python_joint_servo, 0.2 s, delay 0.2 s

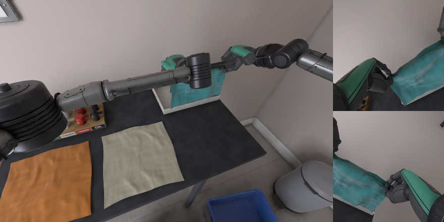R joints 63 74 -59 101 65 -33 24, 609 -322 190, 36 14 -92, 91 18 38, 0, tips 17 42 123, 22 55 122, 4 45 115, -10 42 60, -22 40 55. L joints 84 0 -85 84 18 -92 91, 571 -120 190, 38 1 -92, -91 -19 -38, 0, tips 18 -42 123, 22 -56 124, 4 -44 114, -10 -40 66, -21 -39 60. Torso joints 258. Base. Head -9 41. Camera 130 -13 510, 67 -11 -74, -15 -99 2
right.servo_j([1.095, 1.289, -1.025, 1.769, 1.131, -0.568, 0.411])
right.gripper.move(0.000)
right.move_thumb(0.017, 0.042, 0.123)
right.move_index(0.022, 0.055, 0.122)
right.move_middle(0.004, 0.045, 0.115)
right.move_ring(-0.010, 0.042, 0.060)
right.move_little(-0.022, 0.040, 0.055)
left.servo_j([1.463, 0.007, -1.481, 1.462, 0.307, -1.613, 1.592])
left.gripper.move(0.000)
left.move_thumb(0.018, -0.042, 0.123)
left.move_index(0.022, -0.056, 0.124)
left.move_middle(0.004, -0.044, 0.114)
left.move_ring(-0.010, -0.040, 0.066)
left.move_little(-0.021, -0.039, 0.060)
torso.move(0.258)
base.move(0.000, 0.000, 0.000)
head.move(-0.149, 0.721)

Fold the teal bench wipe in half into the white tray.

right.servo_j([1.165, 1.132, -1.063, 1.595, 1.095, -0.554, 0.371])
right.move_thumb(0.018, 0.055, 0.118)
right.move_index(0.021, 0.045, 0.118)
right.move_middle(0.005, 0.041, 0.112)
right.move_little(-0.021, 0.040, 0.055)
left.servo_j([1.477, -0.002, -1.483, 1.316, 0.280, -1.482, 1.555])
left.move_thumb(0.019, -0.055, 0.118)
left.move_index(0.021, -0.045, 0.119)
left.move_middle(0.005, -0.041, 0.112)
head.move(-0.151, 0.720)
